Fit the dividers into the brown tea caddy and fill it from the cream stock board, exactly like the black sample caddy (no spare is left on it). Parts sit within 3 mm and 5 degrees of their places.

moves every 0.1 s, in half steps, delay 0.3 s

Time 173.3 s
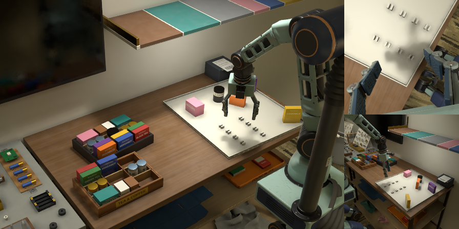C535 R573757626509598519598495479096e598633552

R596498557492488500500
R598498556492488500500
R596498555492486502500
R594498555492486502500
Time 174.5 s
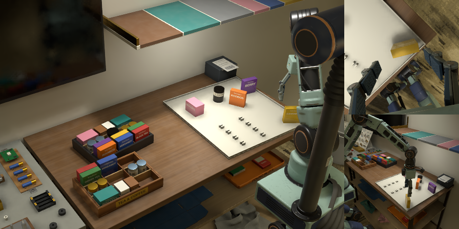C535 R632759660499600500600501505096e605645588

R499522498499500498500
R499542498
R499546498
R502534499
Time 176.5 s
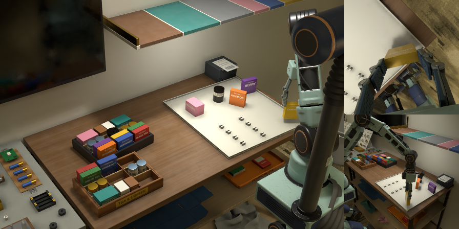C535 R632762660500600500600500505069e605647591

R405494449498490501500
R403494448497492503500
R401494448497492503500
R403496450499490502500
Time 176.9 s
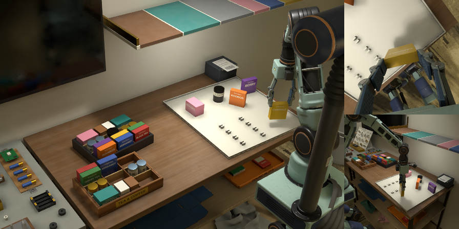C535 R612758649500600500599500512069e601640578

R403496450499490502500
R403494448499490502500
R403494450499492502500
R403494448499492502500
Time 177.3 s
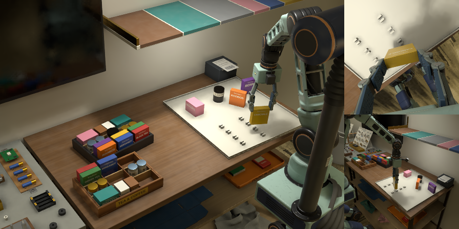C535 R591757638499600499598501519069e599636568

R403494450499490502500
R403494448497490503500
R403494450497492503500
R403494450499490502500
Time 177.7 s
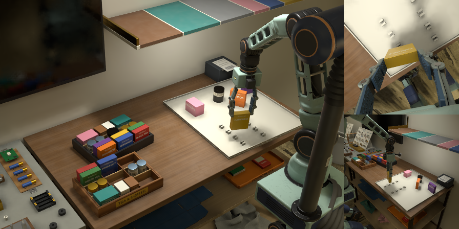C535 R570755627498600499597502525069e597635561

R405496449499490502500e473504485
R403494450499490502500e469506486
R403494450499492502500e467508489
R405494449499492502500
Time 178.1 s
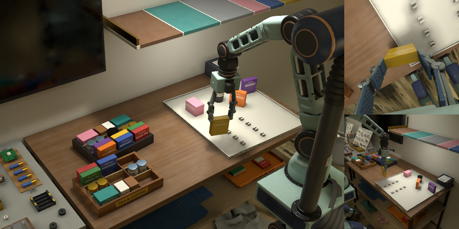C535 R548754615498600498594503533069e593635558

R403494448499490502500
R403494448499490502500
R403494448499490502500
R403494450501490504500
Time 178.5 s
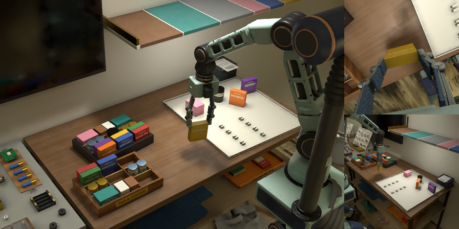C535 R528753604497600497592504539069e586637555

R403494448499490504500
R403494448499490502500
R405496449499492502500
R403496450501492502500
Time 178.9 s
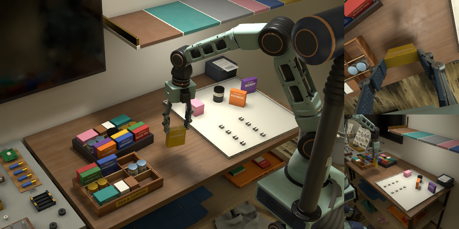C535 R506752593496600497589505546069e576641554

R403494448501490502500
R403494448499490504500
R405496447499490504500
R407498449499490502500
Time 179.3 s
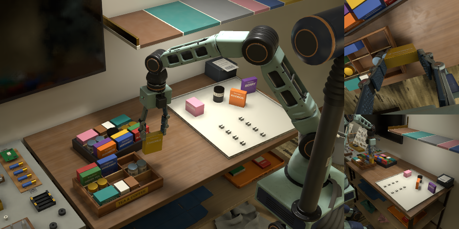C535 R488751583496600496586506550069e565647552

R408508452499492502500
R418522456499492502500
R443534469
R471540486501498504500
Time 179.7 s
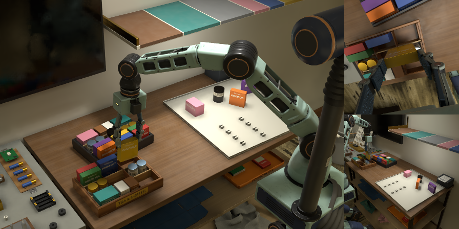C535 R464750570496600495582507557069e551658550

R491526497
hold
hold
hold
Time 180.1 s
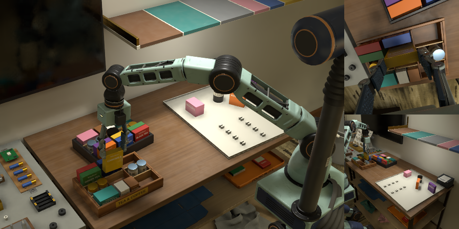C535 R453757565495600495580507560069e542670549

R497504505
R495510510500498500500
R496518507
R499522502
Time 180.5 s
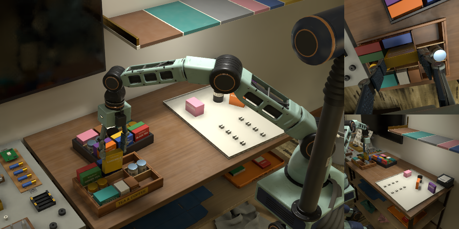C535 R453758565494600495580508560069e542670549

R500528500
R500536500
R499536498
R499526498
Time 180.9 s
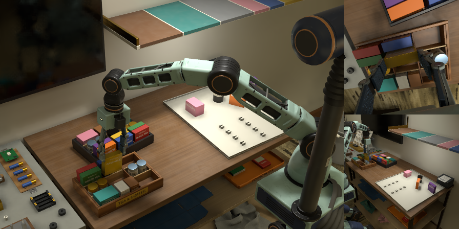C535 R453762566494600495579508561069e541672550

R500514500
hold
hold
hold
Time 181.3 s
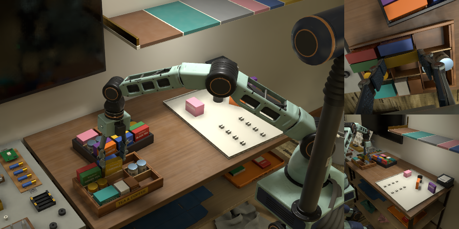C535 R453768566494600495579508560069e539674550

R500500500500500500510
R500500500500500500503
R500498500499500502500
R501496502495500506500
R500496500495500506500
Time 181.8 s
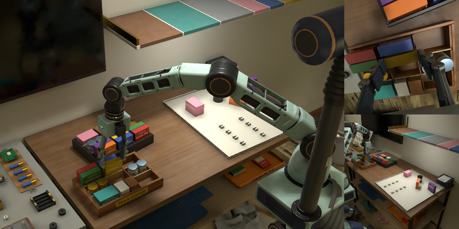C535 R453769566494600495579508561070e539674550

R495498497497500503500
R492498494
hold
R500494500
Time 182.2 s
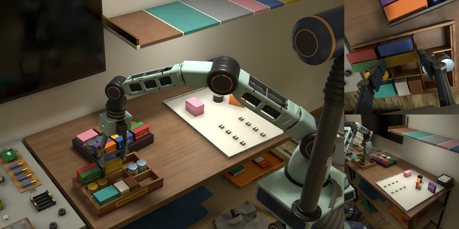C535 R453768566491599493579512560073e541672551

R502486501
R506474507
R513462515
R527464536502500501500
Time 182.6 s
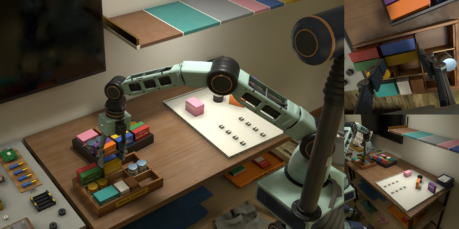C535 R452767565491599492579512560073e540672551

R546478561507502502500e533456507
R558488583509502502500e537456512
R561496586507500502500e537460518
R564502587507500502500e538464522
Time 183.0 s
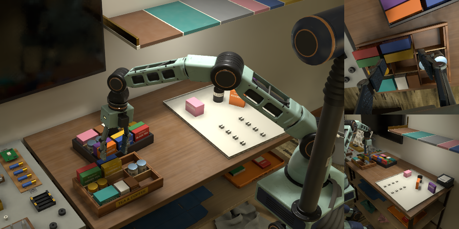C535 R455761569490599493579512560073e544668552

R563502585509500502500
R566500589511502501500
R563500585509502502500
R563502585509500502500
